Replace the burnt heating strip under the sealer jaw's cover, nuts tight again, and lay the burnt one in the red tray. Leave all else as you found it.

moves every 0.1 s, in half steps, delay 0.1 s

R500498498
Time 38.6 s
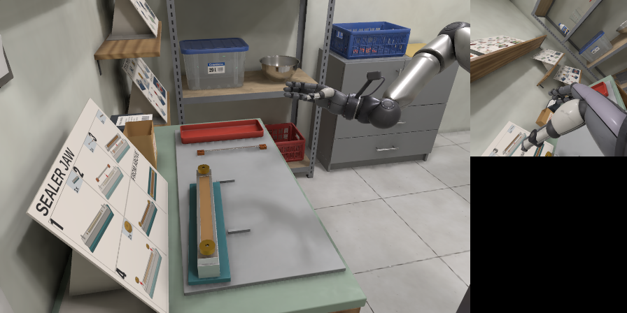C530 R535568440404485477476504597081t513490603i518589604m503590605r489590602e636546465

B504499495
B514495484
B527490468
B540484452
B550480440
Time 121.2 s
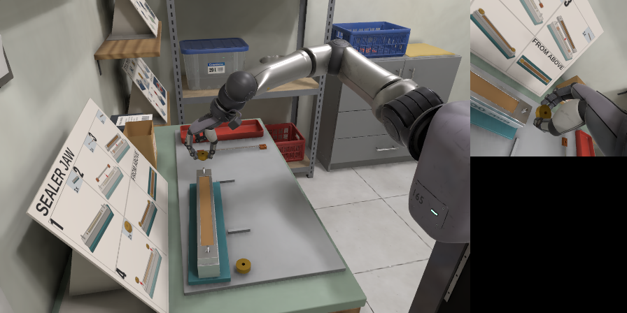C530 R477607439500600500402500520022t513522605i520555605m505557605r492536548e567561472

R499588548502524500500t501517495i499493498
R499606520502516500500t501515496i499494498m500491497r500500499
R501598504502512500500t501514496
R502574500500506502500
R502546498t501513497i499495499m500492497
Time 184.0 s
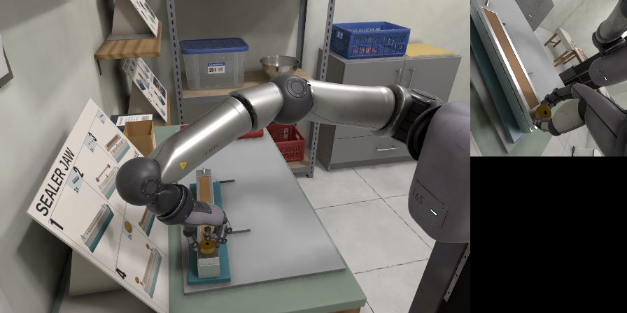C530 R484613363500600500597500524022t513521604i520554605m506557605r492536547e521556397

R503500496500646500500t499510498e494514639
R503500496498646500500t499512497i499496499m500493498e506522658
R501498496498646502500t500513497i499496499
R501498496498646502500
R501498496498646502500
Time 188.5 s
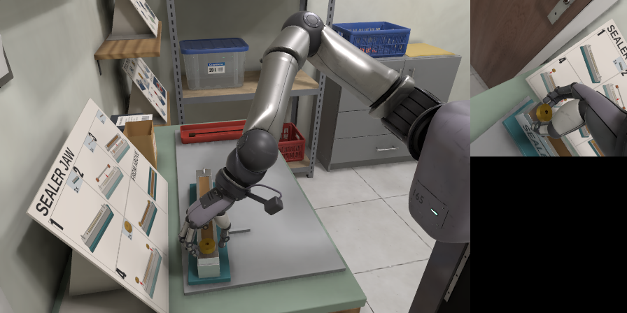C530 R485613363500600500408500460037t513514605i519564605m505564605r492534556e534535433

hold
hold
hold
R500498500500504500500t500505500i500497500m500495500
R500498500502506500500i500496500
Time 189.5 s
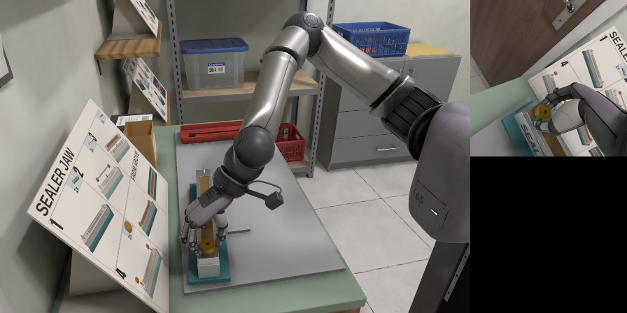C530 R484613363500600500405500468025t513520605i519557606m505557606r492534556e534534431

R500500498500614500500t501516496i500495498m500493497r500500497e480488414
R498500498500642500500t502516495m500492496
R498498498502654502500t502515496
R498498500502656502500t502517495i499495499m500492497r500500498
R500498500502656500500t502520494i499494498m500491497r500500498
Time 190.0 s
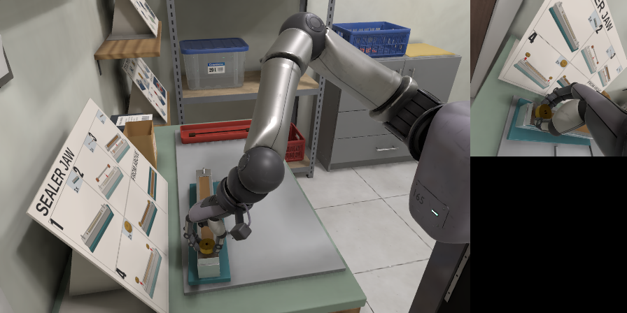C530 R484613363501600500418501557022t512521604i520556605m505556605r492534552e530534411

R500498500500656500500t503521493r500500498
R500498500500658500500r500500498
R502498500502658500500m499490496r500500498
R502498500502658500500r500500498
R502498500500656500500
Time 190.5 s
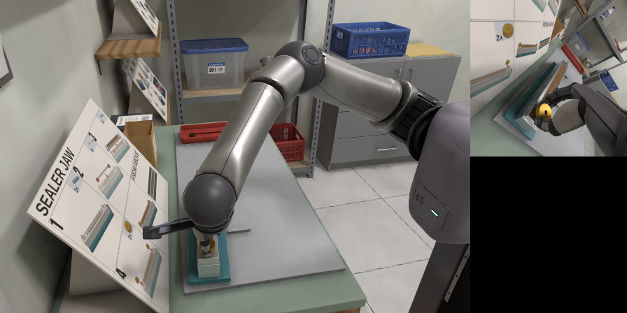C530 R484613363500600500516500599021t513523604i520556605m505557605r492534549e525545394

R502498502500656500500
R502498502500656500500t503518494r500501499
R502498500500656500500
R502498500500656500500
R504500501500656500500e487510593
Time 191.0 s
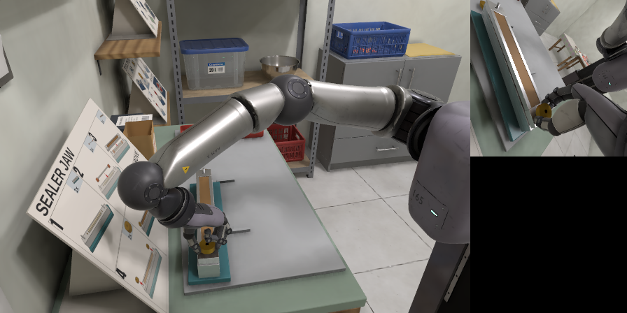C530 R484613363500600500592500540021t514523604i520557605m505557605r492535548e522555393

R504500501500656500500t501518494i499493498m500489496r500501499e489510630
R504498501500658500500e498512655
R502498498498658500500e515514666
R502498498498658500500
R502498498498658502500
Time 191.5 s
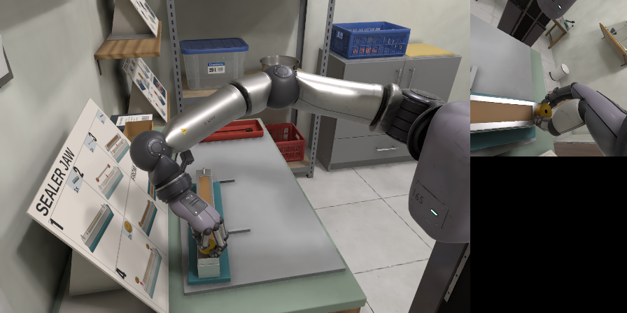C530 R484614363500600501569501427021t514523604i520557604m505557605r492536547e522557423

R503498496498656502500
R503498496498652502500
R503498494498644502500
R503498496496608501500
R503496496496562501500
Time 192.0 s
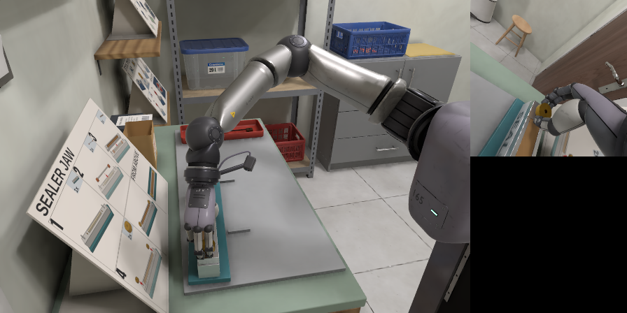C530 R485614363500600501472501404021t515523604i520556604m505557605r492536547e533543438

Rt499519494
hold
Rt499517495i499494499m500490496
Rt499513497i499497500m500492497
R501498496500498500500t500508498i500498500m500495498
R500498498500494500500t500502500i500500499m500499500
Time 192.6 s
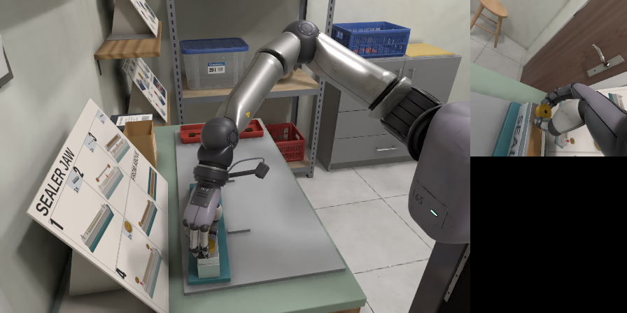C530 R485613363500600500462500407022t514522604i520557605m506557605r492536547e534540438

R500498498500484500500t500499500i500501500m500501500
R502498498500464500500t500498500i500503500m500503500
R502500498500436500500t500498499i500504500m500504500
R500500500502400500500t499495499i500506500m500506500r500499501
R500500500502370500500t499494500i500504500r500499504
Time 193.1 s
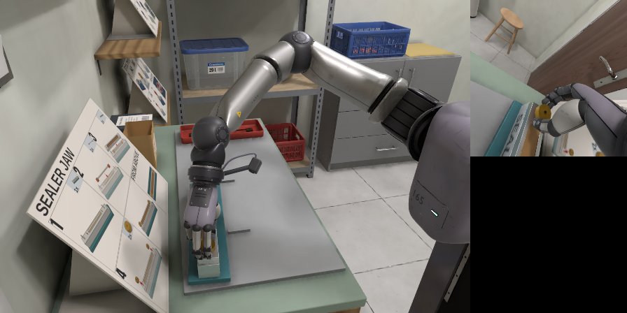C530 R485613363500600501493501400030t514518604i520561605m506561605r492536547e531549439

R500500500500352500500r500498505
R502500498498346500500t499498500r500498505
R502498498498344498500t499500500i500501500r500499505
R502498498500344498500
R502498498500344498500
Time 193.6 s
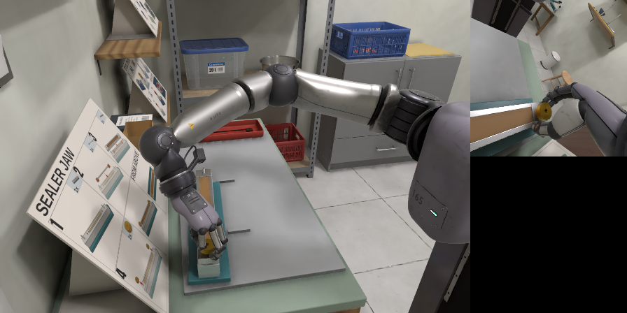C530 R484614363499600500584500446037t513514604i520563605m506564605r492533554e520560418

R502498498502344500500
R502498498502344500500
R502496498502344502500e511474409
R503496496502344502500e518442428
R500496498504344503500e527416449
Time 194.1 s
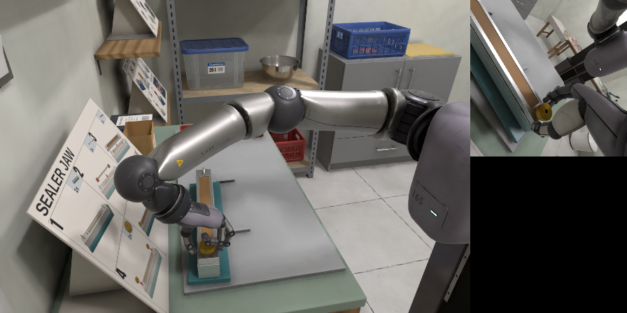C530 R484614363500600498586501551037t513514604i520564605m506564605r492534555e521559396

R500496500504344503500
R500496502504346501500e526416504
R500498502502346500500
R502498500502346500500
R502498498500344500500
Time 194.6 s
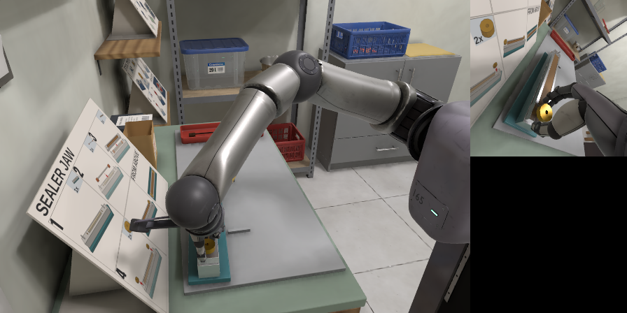C530 R484614363500600500493500600037t513514604i520564605m506564605r492534555e526542396

R505496497500344500500
R505496497500346500500
R505498497500346500500
R505498497500346500500
R505498497500346500500
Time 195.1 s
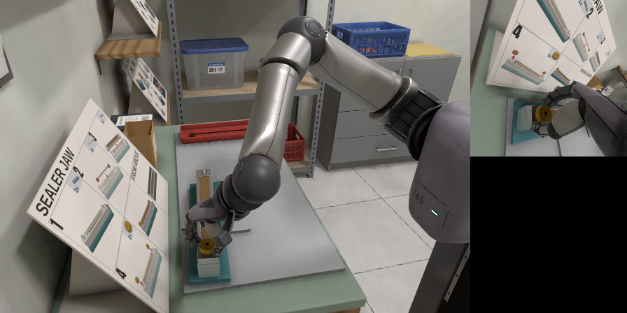C530 R484613362500600500408500539037t513514604i520564605m506564605r492534555e530533416

R506498499500346500500
R504498501500364502500
R502498500500408502500
hold
hold
